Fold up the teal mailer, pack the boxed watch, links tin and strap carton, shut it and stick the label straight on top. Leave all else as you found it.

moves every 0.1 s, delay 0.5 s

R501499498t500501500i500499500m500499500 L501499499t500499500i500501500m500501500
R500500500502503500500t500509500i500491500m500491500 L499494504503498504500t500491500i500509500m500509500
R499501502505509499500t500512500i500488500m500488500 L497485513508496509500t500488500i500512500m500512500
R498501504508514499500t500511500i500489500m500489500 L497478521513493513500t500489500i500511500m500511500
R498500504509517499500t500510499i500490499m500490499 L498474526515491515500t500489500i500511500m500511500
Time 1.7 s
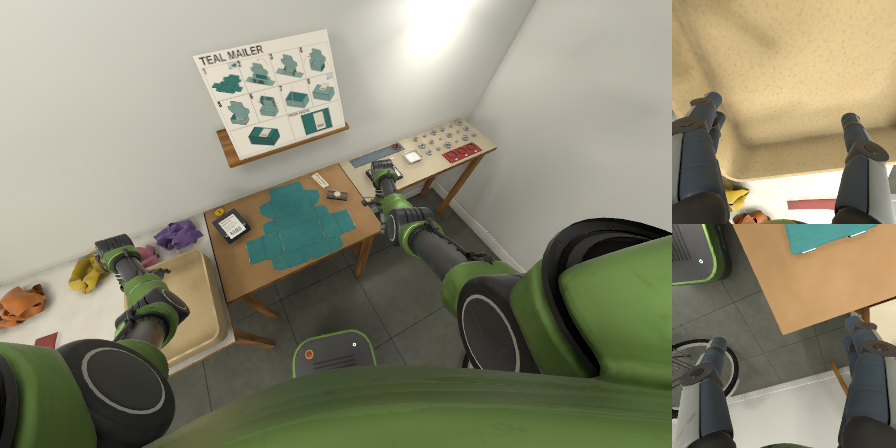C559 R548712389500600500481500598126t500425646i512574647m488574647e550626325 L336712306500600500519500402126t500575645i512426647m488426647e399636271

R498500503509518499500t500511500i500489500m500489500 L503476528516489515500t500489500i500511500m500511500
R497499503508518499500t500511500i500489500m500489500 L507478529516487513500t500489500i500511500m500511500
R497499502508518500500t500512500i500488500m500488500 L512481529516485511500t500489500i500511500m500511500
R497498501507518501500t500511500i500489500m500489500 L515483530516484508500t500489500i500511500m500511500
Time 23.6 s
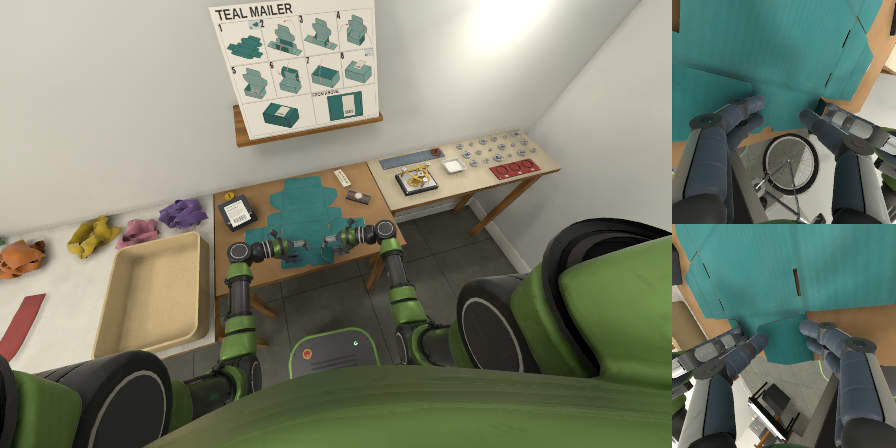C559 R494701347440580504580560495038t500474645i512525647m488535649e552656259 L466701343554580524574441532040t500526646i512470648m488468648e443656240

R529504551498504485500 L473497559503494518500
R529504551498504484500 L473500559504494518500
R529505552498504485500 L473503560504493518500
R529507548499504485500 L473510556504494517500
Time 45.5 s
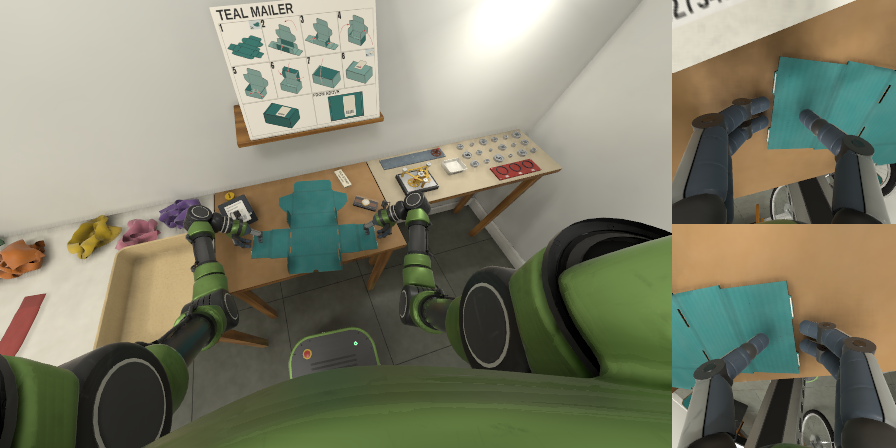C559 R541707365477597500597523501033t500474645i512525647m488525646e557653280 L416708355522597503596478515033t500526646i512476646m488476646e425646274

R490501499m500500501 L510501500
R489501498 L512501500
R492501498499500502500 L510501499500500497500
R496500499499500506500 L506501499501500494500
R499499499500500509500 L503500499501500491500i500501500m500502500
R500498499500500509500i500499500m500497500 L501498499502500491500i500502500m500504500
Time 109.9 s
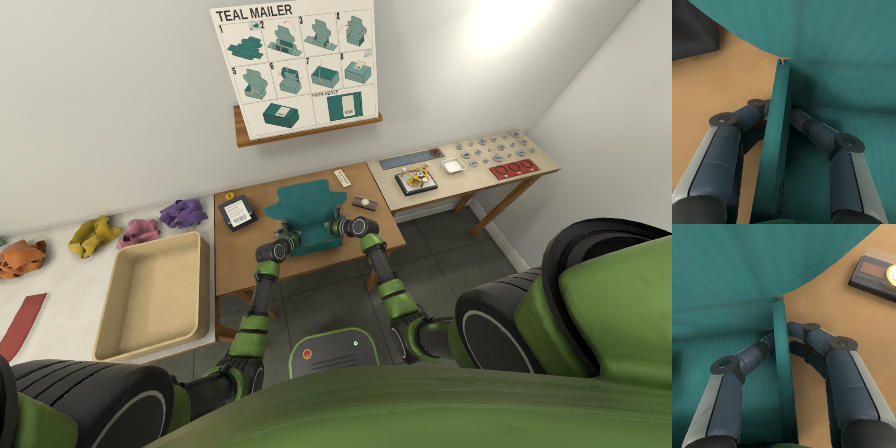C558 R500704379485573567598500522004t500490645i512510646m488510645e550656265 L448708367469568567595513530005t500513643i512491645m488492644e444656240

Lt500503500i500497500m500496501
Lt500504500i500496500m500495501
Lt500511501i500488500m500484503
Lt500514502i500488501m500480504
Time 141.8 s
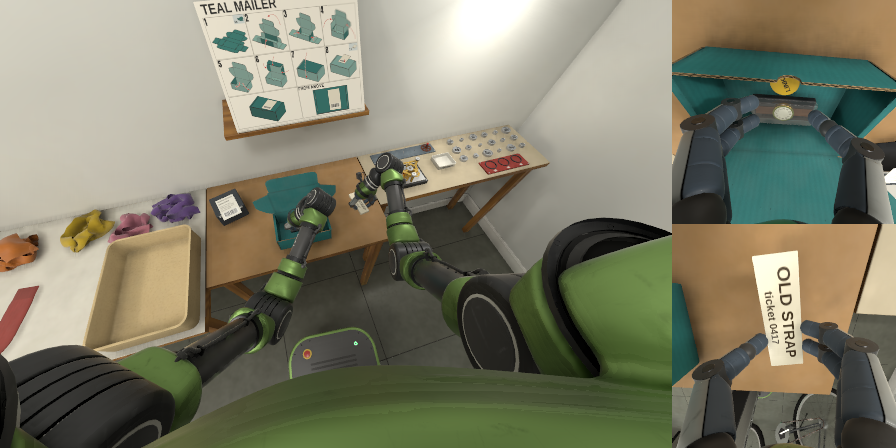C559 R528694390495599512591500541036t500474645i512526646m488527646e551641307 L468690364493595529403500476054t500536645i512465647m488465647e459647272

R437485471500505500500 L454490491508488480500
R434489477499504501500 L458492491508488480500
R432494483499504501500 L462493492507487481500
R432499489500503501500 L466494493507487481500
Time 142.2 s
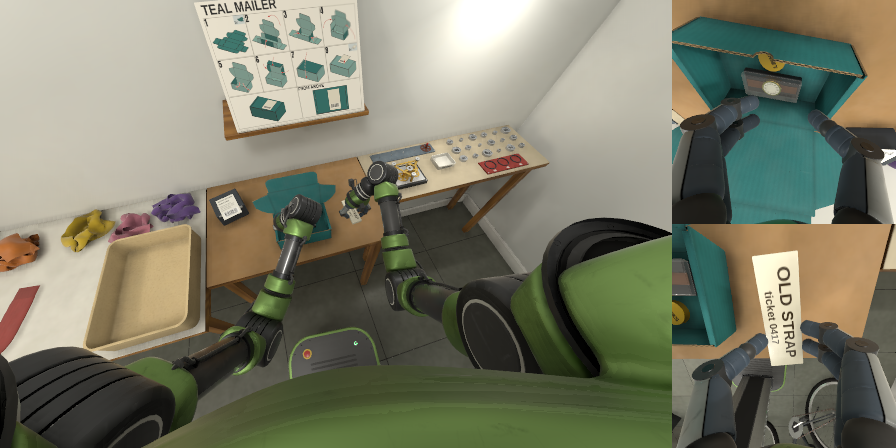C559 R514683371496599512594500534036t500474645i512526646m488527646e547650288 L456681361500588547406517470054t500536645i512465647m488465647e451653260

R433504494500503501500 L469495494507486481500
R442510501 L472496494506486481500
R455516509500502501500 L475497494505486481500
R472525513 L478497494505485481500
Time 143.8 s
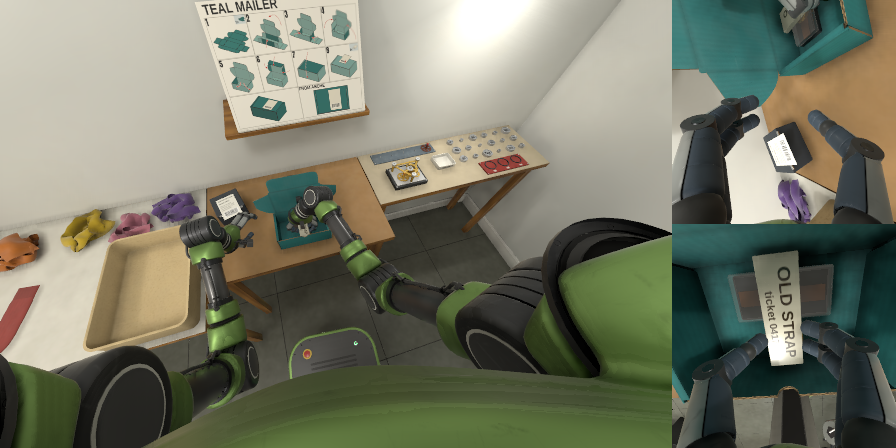C559 R468701366497599512597500526036t500474645i512526646m488527646e532647291 L423676355524559577485581443054t500536645i512465647m488465647e441656245

Rt500501500i500499500m500499500 L500500498500495494500t500497500i500503500m500502500
R501498499t500499500i500501500m500501500 L500500497500490488500t500495499i500504499m500504499
Rt500498500i500502500m500502500 L500500497500486484500t500499500m500501500
R501497499t500497500i500504500m500504500 L502499497500484482500t500496499i500504499m500504499
R501494499t500496500i500505500m500505500 L504499497500484481500t500499500i500501500m500501500
R501489499t500490500i500509500m500509500 L505500498499484481500t500496500i500503500m500503500
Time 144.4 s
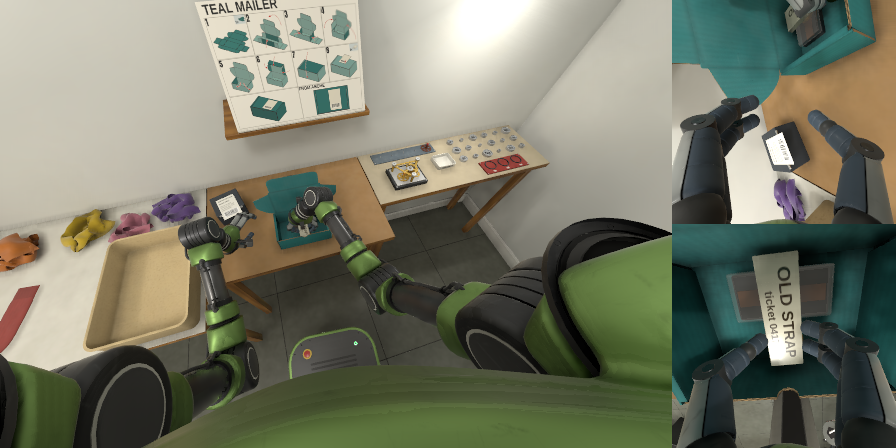C559 R468701366497599512597500526036t500473645i512526646m488527646e532647291 L423676355524559578487581443051t500534645i512467647m488467647e441656245

R502475496 L506500498499485481500t500501501i500499501m500500501
R503461493i500506500 L508500498498485481500
R504451492498503504500 L510500498498485481500
R505449494495505508500 L511500498498485481500
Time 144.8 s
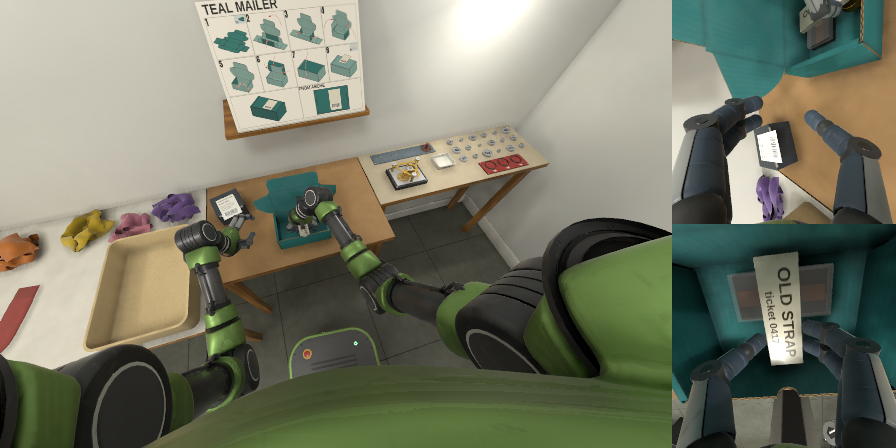C559 R468701366496599512597500526040t500471645i512528646m488529646e532647291 L423676354522555581508581442045t500531645i512469646m488469646e442656243

R506454498493508512500 L512500498497485481500t500501500
R506460502491510515500 L512500498497486481500
R506466505490511517500 L513500499496486481500
R506469507490512517500 L513501499496486480500
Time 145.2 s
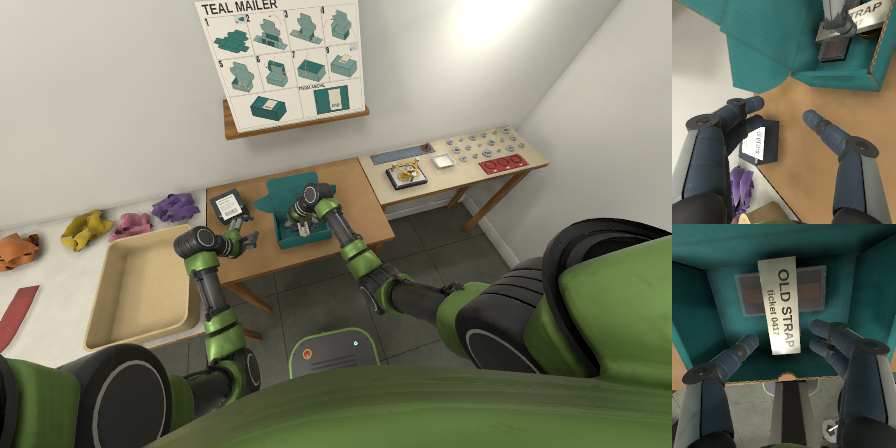C559 R468692365496599512597501526058t500462645i512537646m488537646e533648290 L425676354518552584539574446044t500531646i512470647m488470647e443656240

R505470508490511517500 L514500499496487480500
R505471509490511517500 L514500498496487480500
R504471511490511517500 L513500498496487480500
R504472512490511517500 L513500499495487480500
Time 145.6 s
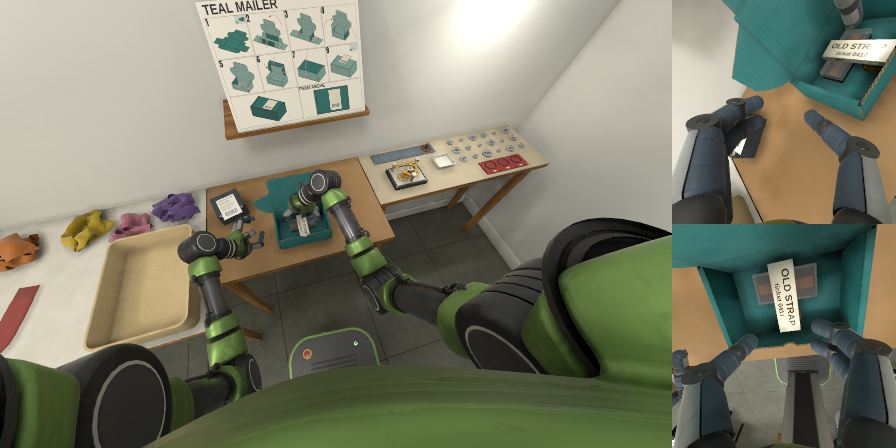C559 R469678364485599506598513517059t500461645i512538646m488537646e535648291 L428676354515551585561563452045t500531646i512470647m488470647e444656238

R504472513490511517500 L513500499495488479500
R504473514489511517500 L512500499495489479500
R503474515489511517500 L511500499495490479500
R503474516489511517500 L510500499495490479500
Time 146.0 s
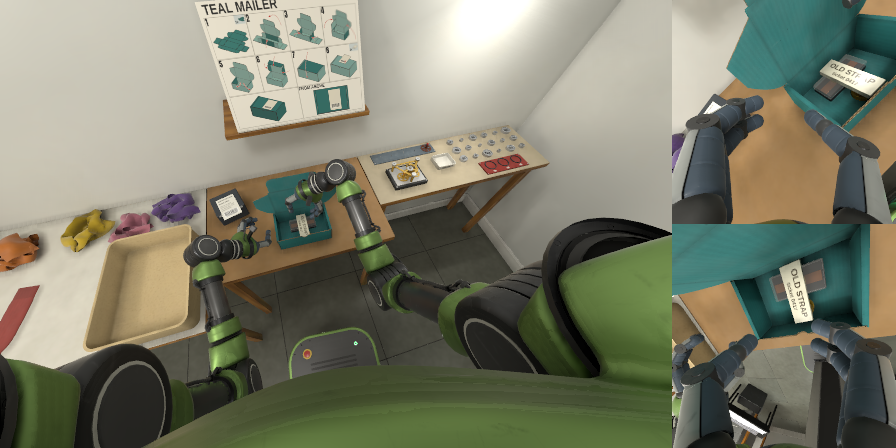C559 R470668367466594498594534502059t500461645i512538646m488537646e538648293 L433677354513552585581544461045t500532646i512470647m488470647e445656235

R502475517489511517500 L510500499495490478500
R502474518489511517500 L508500499494490478500
R501475519489511517500 L506500499494491478500
R501476519490510516500 L504499500495492479500
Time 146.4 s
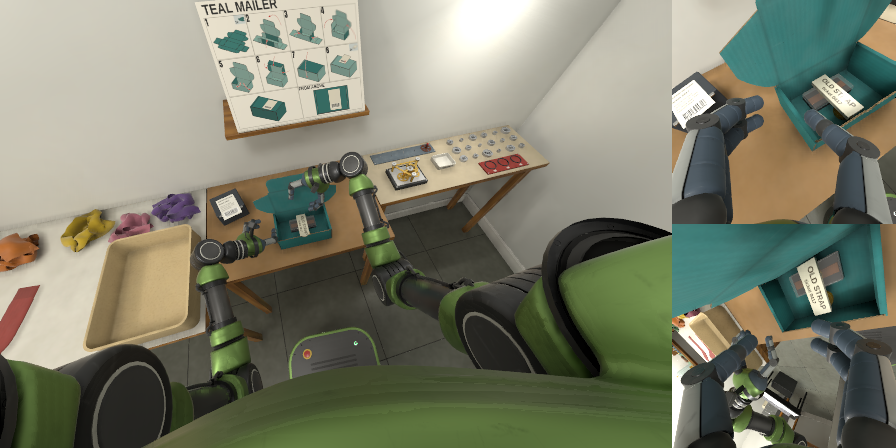C559 R471657372445583492583553482059t500461645i512538646m488537646e541647296 L437677354514554583595517473045t500532646i512470647m488470647e446656233

R501483513493507511500 L503499499497495485500
R501491506496504506500
hold
R500499499
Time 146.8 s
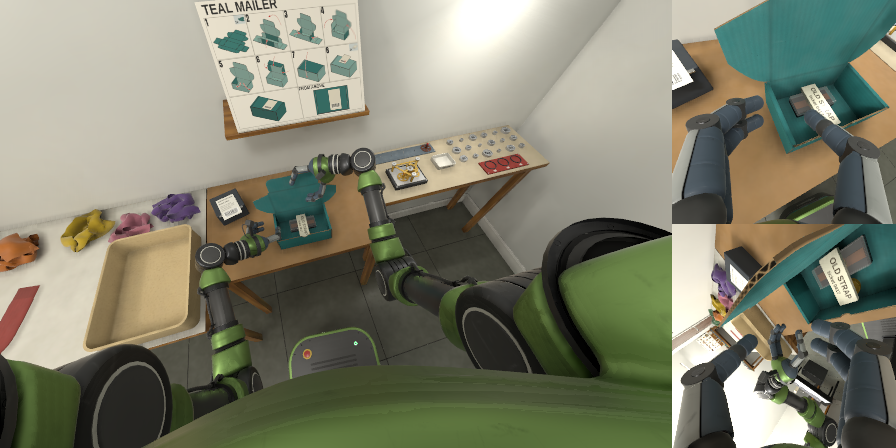C559 R471649377430571490570563467059t500461645i512538646m488537646e543646297 L440677353517555581598494483045t500532646i512470647m488470647e446656232

hold
hold
R483505507 L515505506
R469511514 L526510513
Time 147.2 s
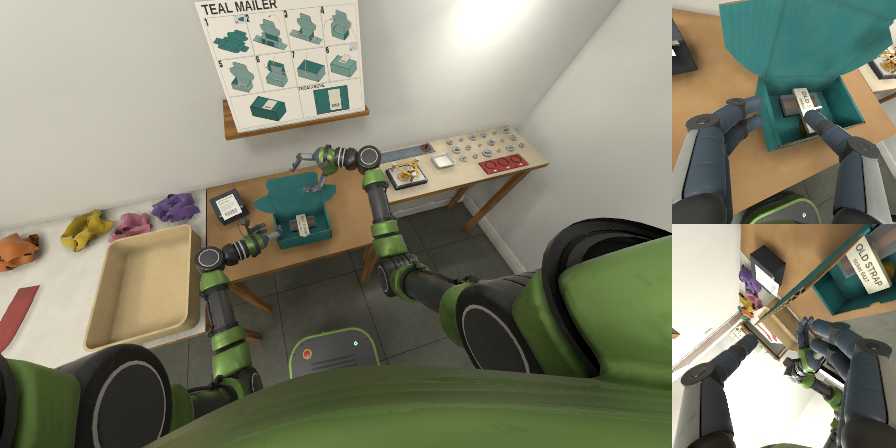C559 R471643383420559490556569454059t500461645i512538646m488537646e544645299 L441677353522556580596474491045t500532646i512470647m488470647e447656231

R470518513501499500500 L525515519
R483522508 L513518520
R495520502 L504518514
R500515499 L501516506
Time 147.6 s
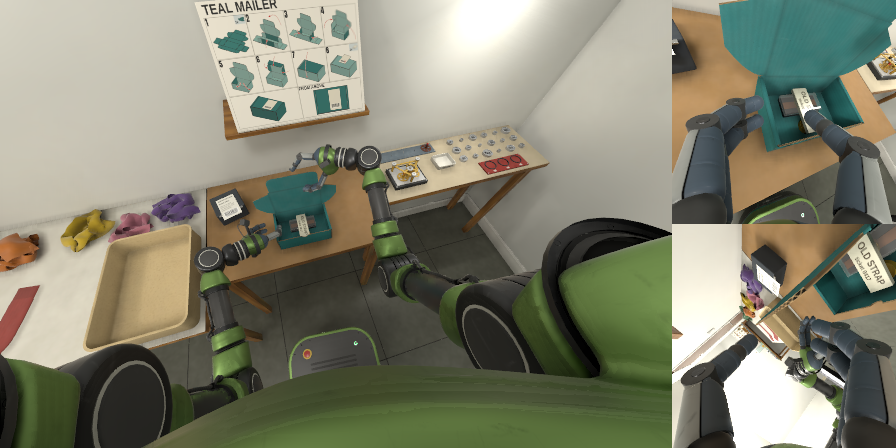C559 R470643384420559490556569454059t500461645i512538646m488537646e543645300 L442678354523555580596474491045t500532646i512470647m488470647e446656231

R501508498 L501512500
R501504498501500500500 L500508499
R501502496508500502500
R502502493515500504500
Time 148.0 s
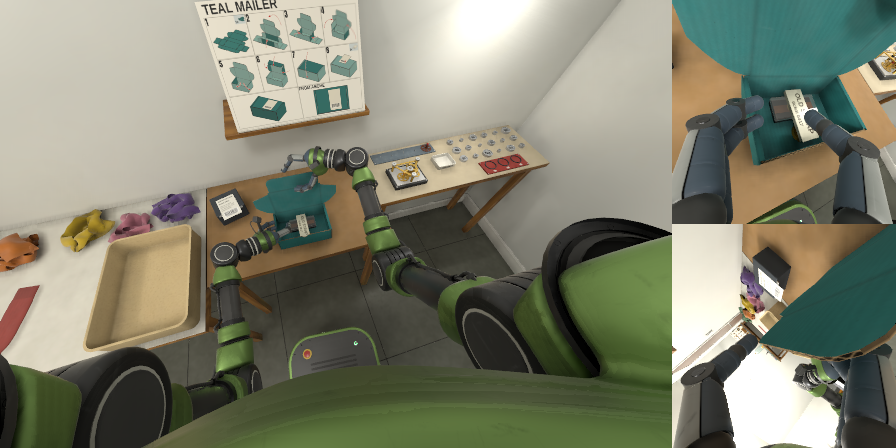C559 R462650387420559490556569455059t500461645i512538646m488537646e540643302 L449684360522555580596474491045t500532646i512470647m488470647e445656234

R503503491521500506500 Lm500498500
R503503489523500506500
R503503490523500507500
R503503490523500507500 Lm500496501
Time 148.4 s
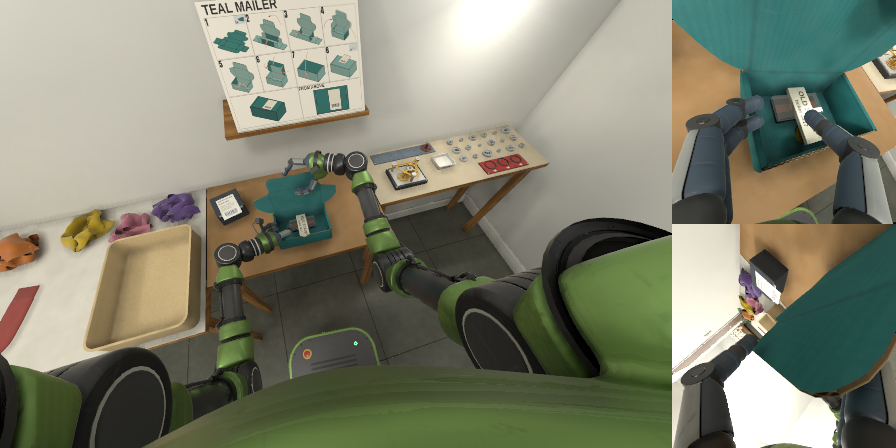C559 R462652387420559491556570456059t500461645i512538646m488537646e540644302 L448687361522555580596474491044t500532646i512470647m488471647e445656235

R503504490523500507500
R502505490524500506500 Lm500496501
R502506491524500506500
R502507492524500506500 Lm500495501
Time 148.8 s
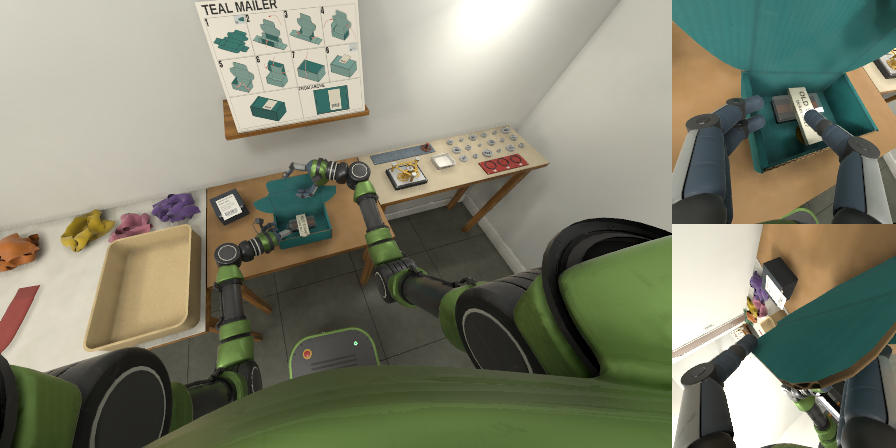C559 R463653385416554504552581473059t500461645i512538646m488537646e542647296 L448687361522555580596475491044t500532646i512470647m488472646e445656235

R502510492524500507500
R502511493524500507500
R501514493524500506500i500502501 Lm500495501
R501517493524499506500i500504501 L500502499
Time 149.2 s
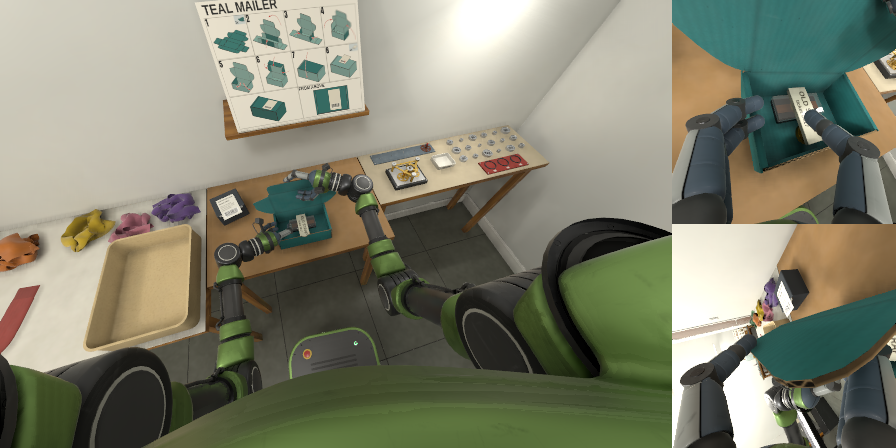C559 R464654382412545518545589496060t500460645i512538646m488537646e544650289 L448687361522555580596475491044t500532646i512470647m488471646e445656236

R501522493521499505500t500504500
R501526492516499504500i500506501 Lm500495501
R501531492505500501500t500505500
R501535493494500498500t500506500i500505501 Lm500494501
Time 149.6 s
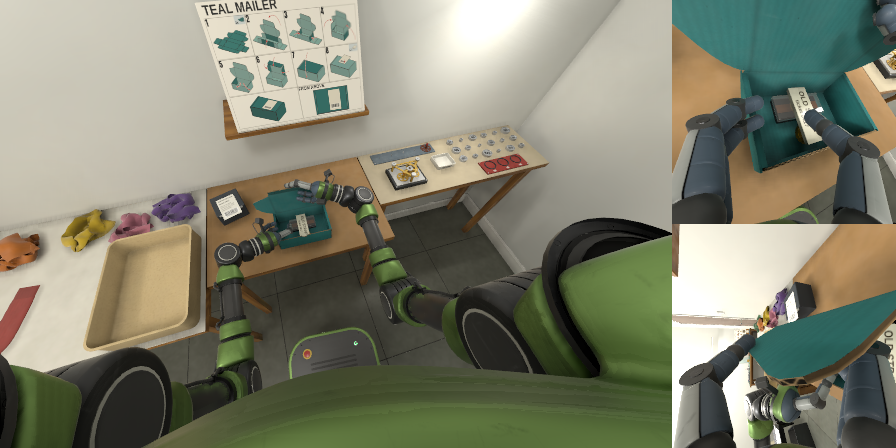C559 R465657380410531529538590521061t500459645i512535646m488537646e545652285 L448687361522555580596475491045t500532646i512470647m488470646e445656236

R501535496485500495500t500504500i500498500m500498500
R500532499481499494500t500508499i500492499m500495499
R499522500484500495500t500513498i500487498m500491499
R500511499t500516498i500488498m500490499
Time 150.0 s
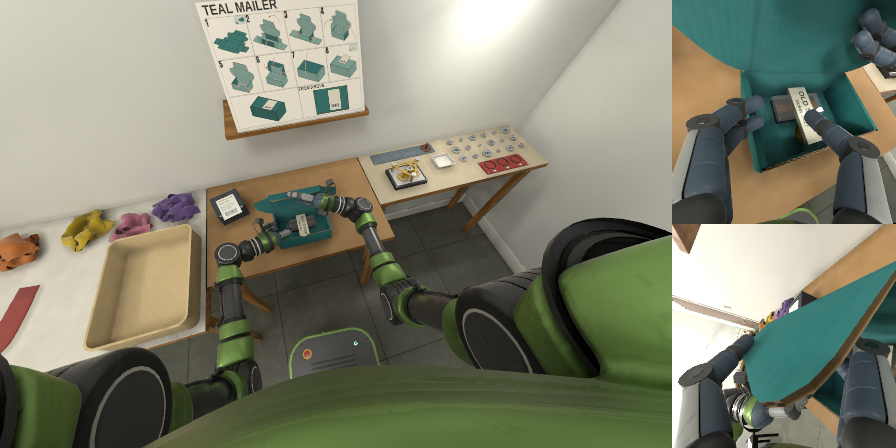C559 R465664377408518535533585541063t500458645i512538647m488537646e545652284 L448687361522555580596475491045t500532646i512470647m488470646e445656236

R506497492496500498500t500503501i500505501m500505501
R514487485i500509501 L499501498m500493502
R527482481501500499500t500497501 L496495496501501500500
R538484481503500499500t500499500 L491488494503502500500
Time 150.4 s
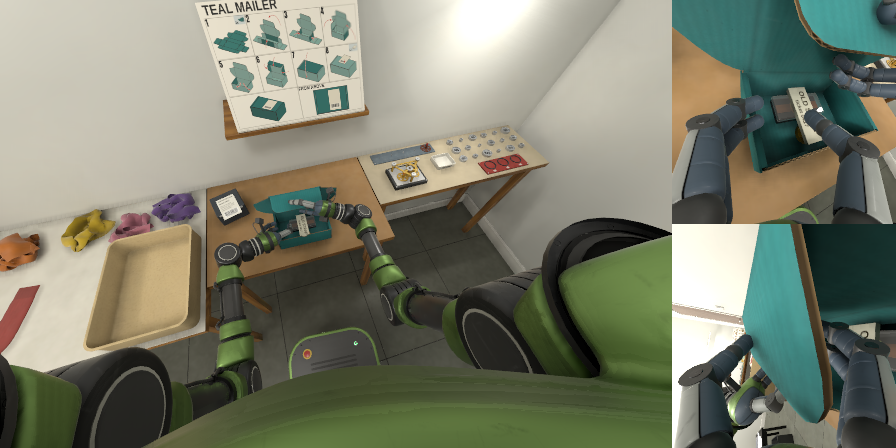C559 R465674376409528530536589526057t500459645i512533646m488533646e545652284 L448687361522555580596475491045t500532646i512470647m488470646e445656236

R544491487508500498500 L485485495507504500500m500493501
R545497494514499497500 L482486498509505500500m500501500
R541502502519499496500 L480489502511506500500m500504499
R537504507521499495500 L479491503511506500500m500505499
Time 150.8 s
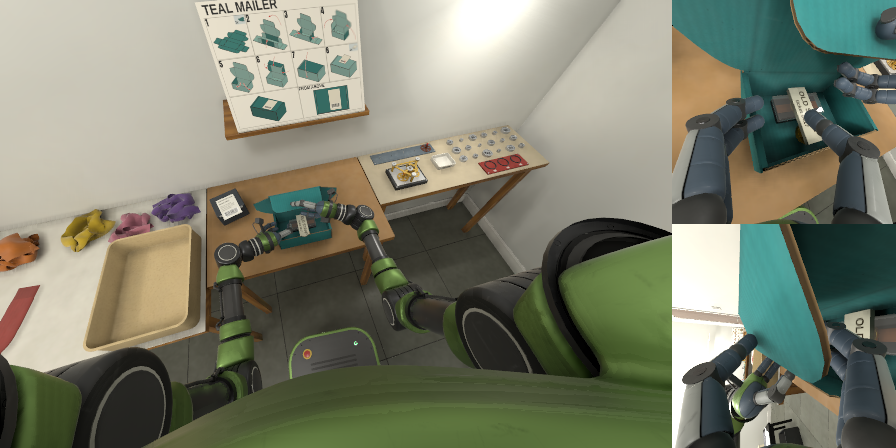C559 R468673373409530529538590524058t500461646i512536647m488536647e546653281 L448687361522555580596475491044t500532646i512470647m488471646e445656236

R533505509522499495500 L479492504511507500500
R531505510522499495500 L479492504511507501500
R528504511522499496500 L480492504511507501500
R527504513522499496500 L480492504512507501500
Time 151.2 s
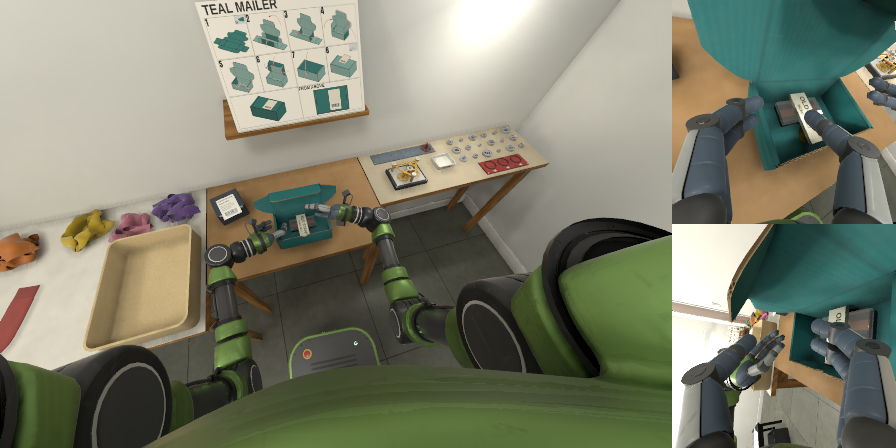C559 R482670370410529533540585533061t500460646i512538646m488538647e551655273 L443682360526549583596476484047t500532646i512470647m488465648e445656236

R524504515522499496500 L480492505512507500500
R523504516521499495500 L480492505511507500500
R520504518521499495500 L479492506511506500500
R519504519522499495500 L480492506511506501500
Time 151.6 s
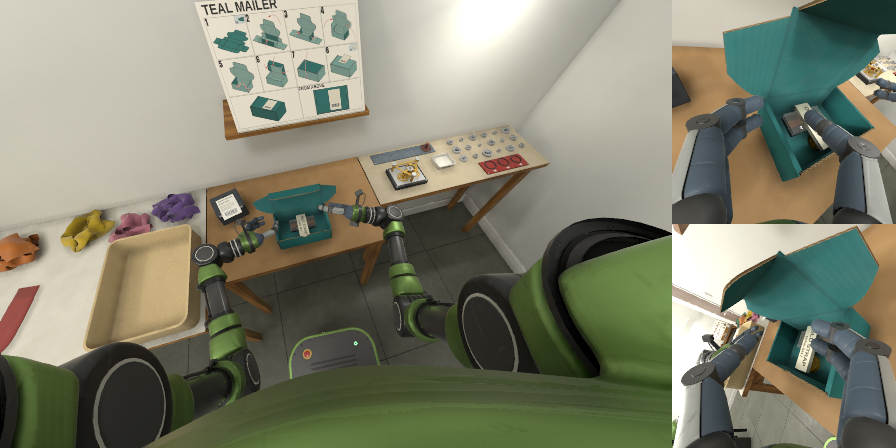C559 R494672373411525539544572554061t500460646i512538646m488538647e553654275 L436679361533538587594479473045t500532646i512470647m488469647e442656241

R516504520522498496500 L479492507511506501500
R515503521522498496500 L480491508511507501500
R513502522521499495500 L479491509511507500500
R512502523522499495500 L480491509511507500500
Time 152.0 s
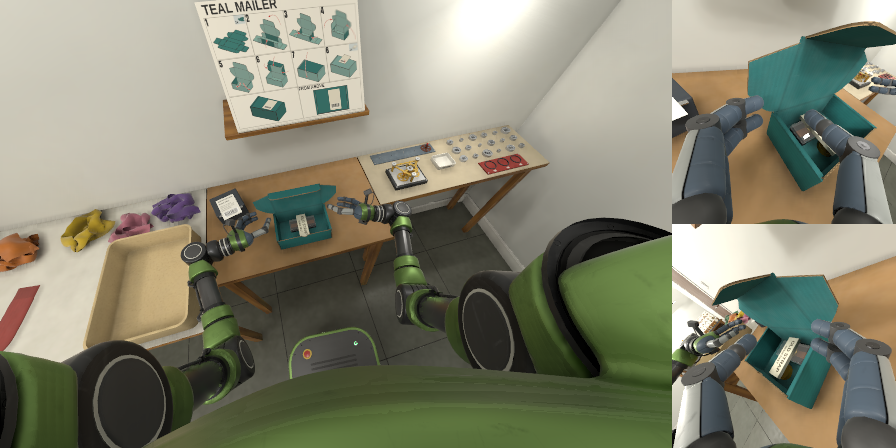C559 R503673379412517544546551573061t500460646i512538646m488538647e555652284 L429676364541524588591484462045t500532646i512470647m488469647e436655249

R510502524522499495500 L479492510511507501500
R509501523521498496500 L481492509511506501500
R506500516514499497500 L486494507
L493496503504502500500
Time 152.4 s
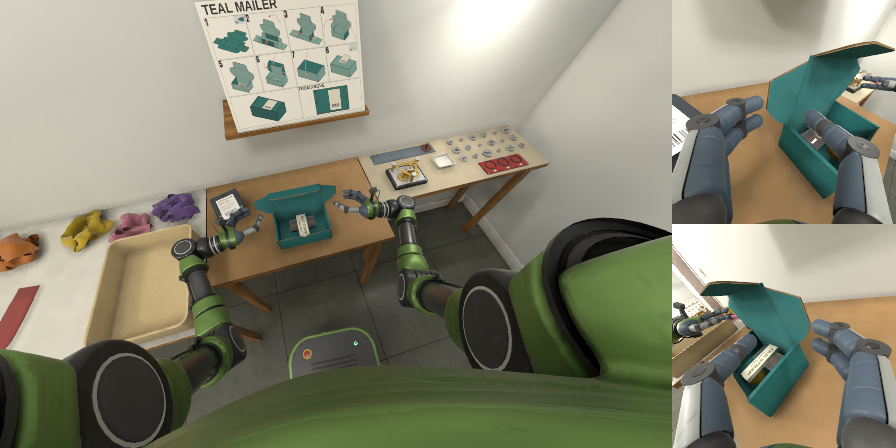C559 R508674386412510546547531583061t500460646i512538646m488538647e557649291 L423674366547515587588490454045t500532646i512470647m488469647e431653255

R501499501502500499500 L498498500501501500500
hold
hold
hold
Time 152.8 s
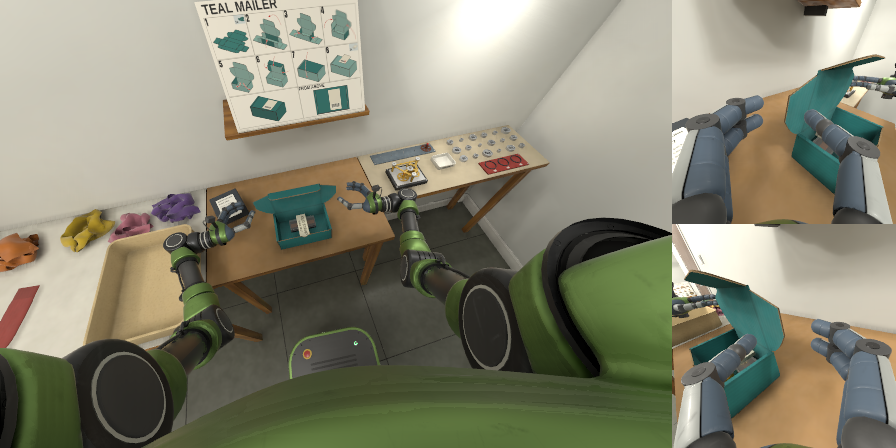C559 R511675394411503546546505589061t500460646i512538646m488538647e559643304 L416671370554503584584497446045t500532646i512470647m488469647e422648265

R491499502t500505500i500495500m500495500 L508501506t500495500i500506500m500506500
R482498504 L515504512
R474498503t500505500i500495500m500495500 L522506515t500495500i500506500m500506500
R473498500t500505500i500495500m500495500 L524508513t500495500i500506500m500506500
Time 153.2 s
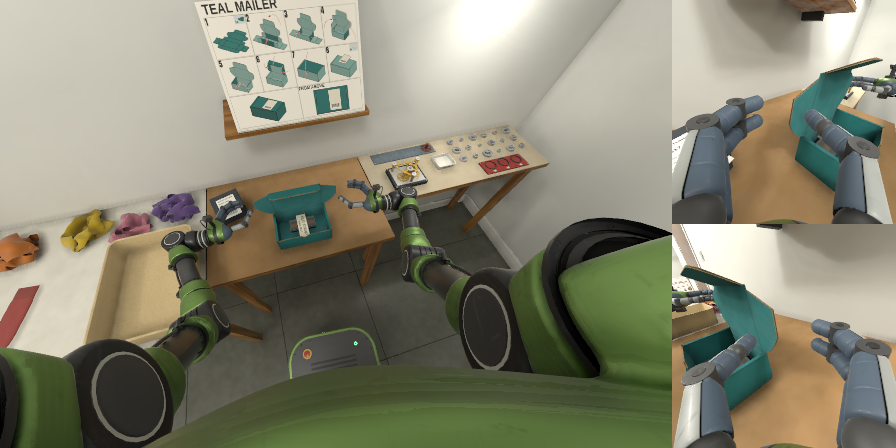C559 R512675395411503546546503589061t500460646i512538646m488538647e559642305 L415670370555502584584498446045t500532646i512470647m488469647e421648266

R472499496t500506500i500495500m500495500 L526509510t500495500i500506500m500506500
R474499494t500506500i500495500m500495500 L526509507t500495500i500506500m500506500
R482499494t500506500i500495500m500495500 L519506504t500495500i500506500m500506500
R491499496t500506500i500495500m500495500 Lt500495500i500506500m500506500
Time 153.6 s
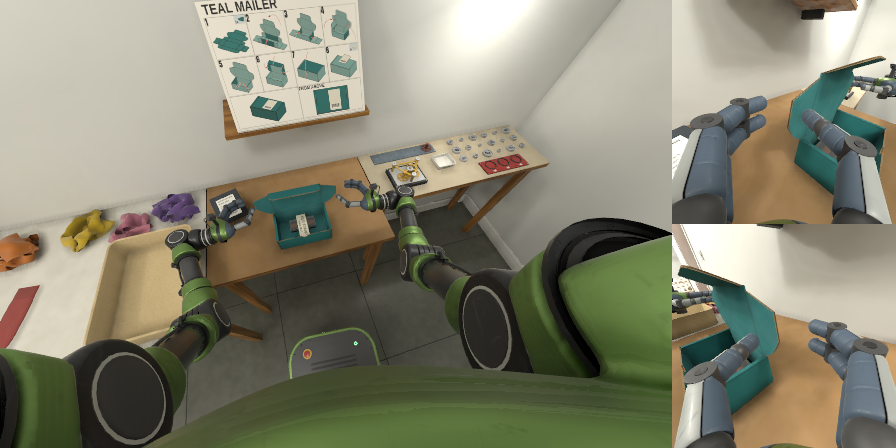C559 R507675396411503546546503589052t500465646i512534647m488534647e558642306 L419672373555502584584497445035t500527646i512475647m488474647e422647268

Rt500506500i500495500m500495500 Lt500495500i500506500m500506500
Rt500506500i500495500m500495500 Lt500495500i500506500m500506500
Rt500506500i500495500m500495500 Lt500495500i500506500m500506500
Rt500506500i500495500m500495500 Lt500495500i500506500m500506500
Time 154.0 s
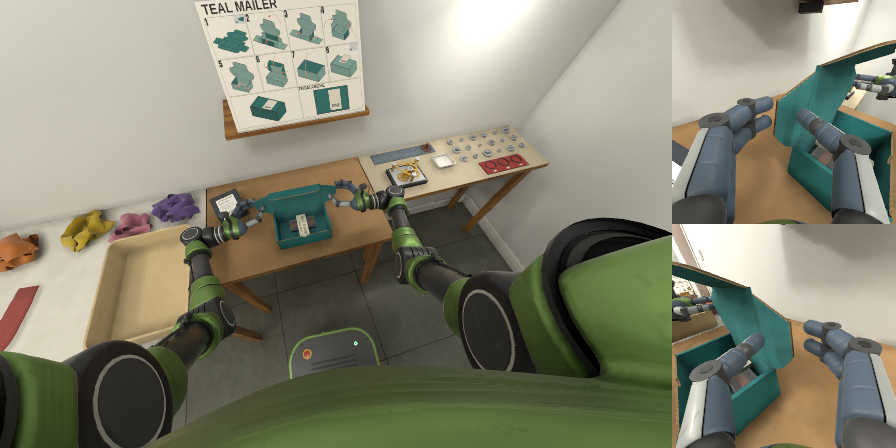C559 R498675395411503546546503589040t500471646i512528647m488528647e554643304 L427675376555502584584497446023t500521646i512482647m488481647e424648269

Rt500506500i500495500m500495500 Lt500495500i500506499m500506499
Rt500506500i500495500m500495500 Lt500495500i500506499m500507499
R500499498500501500500t500506500i500495500m500495500 L501499498499499500500t500496498i500504498m500504498
R501498497499502500500t500506500i500495500m500494500 L502499497498498500500t500488494i500509496m500510496
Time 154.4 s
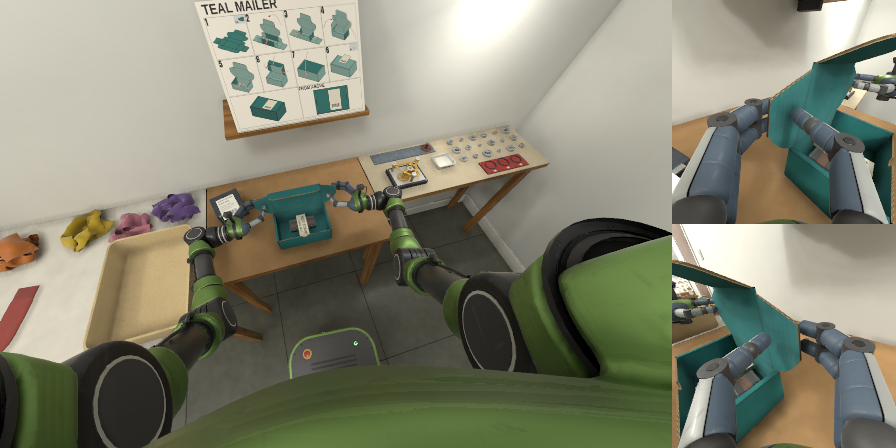C559 R497675395411503546546503589027t500479646i512522647m488523647e554643303 L428675377554502584584497446010t500515646i512488647m488488647e425648269

R501499496497504499500t500506500i500495500m500494500 L502499496497496500500t500481489i500515492m500515492
R501498495497505499500t500506500i500495500m500494500 L502499495497495499500t500480489i500515492m500516492
R500499493496505498500t500501500i500495500m500499500 L502499494496494499500i500515493m500516492
R500499493496506498500i500498500m500500499 L503499494496493499500t500482491
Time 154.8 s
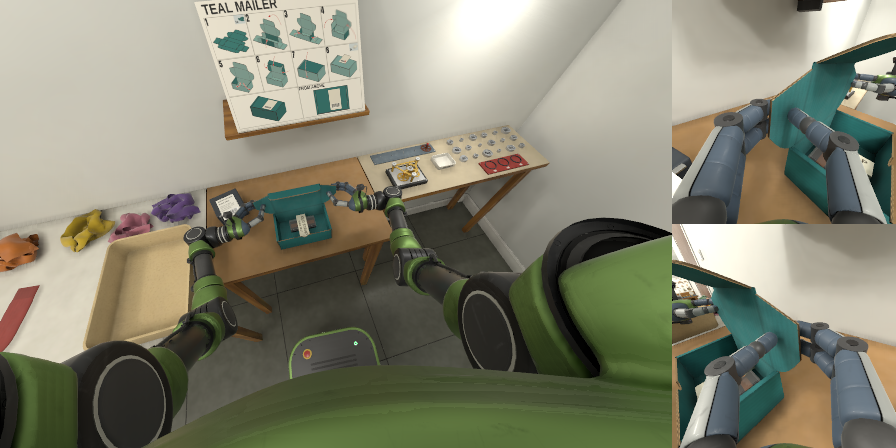C559 R497675395411503546546503589014t500486646i512517647m488517647e554643303 L428675377554502584584497446004t500513646i512492647m488491647e425648268

R500499493496506498500t500510495i500494497m500492496 L503499494496493500500
R500499493496506499500t500518491i500489495m500485494 L504499494496493500500
R499499490495508498500t500522488i500485493m500480492 L506499492494491499500
R498499488493511497500m500481492 L508498490492489499500
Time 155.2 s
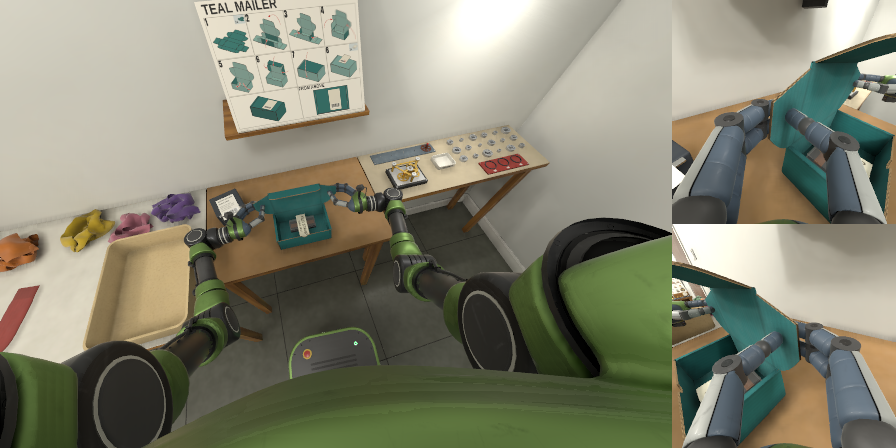C559 R497675394413505550550505586006t500490647i512512647m488513648e554645300 L428675376551505586586495449000t500510644i512494646m488493646e427649265

R497498485492513495500t500519490 L511498488490487499500
R495498484491513495500t500518490 L513498488489487500500
R493498484490513494500m500481492 L514498490488487500500
R491498485490513494500 L515498492488487500500i500512495m500518492
